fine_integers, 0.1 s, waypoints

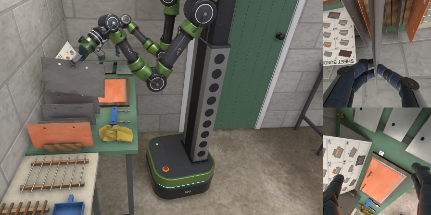R 469 -319 990, 31 24 -92, -86 -34 -38, 126, tips 0 -75 145, 12 74 146, -12 74 147. L 645 225 1150, 63 -21 -75, 38 92 6, 0, tips 0 6 144, 12 -7 146, -12 -7 146. Base. Camera 536 1246 1583, -24 -80 -56, -97 25 5
46869,-31881,98954,-22904,15322,-1836,12610,0,-7506,14528,1152,7390,14647,-1152,7424,14666,64546,22532,114981,4963,23731,-1073,0,0,569,14414,1151,-670,14626,-1152,-651,14573,0,0,0

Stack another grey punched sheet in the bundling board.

46821,-31917,98933,-22911,15349,-1736,12610,0,-7569,14522,1152,7366,14652,-1152,7464,14607,61289,18059,118020,7264,23020,-1754,0,0,-2403,12339,1152,2017,13052,-1151,1720,13129,-21,18,-1
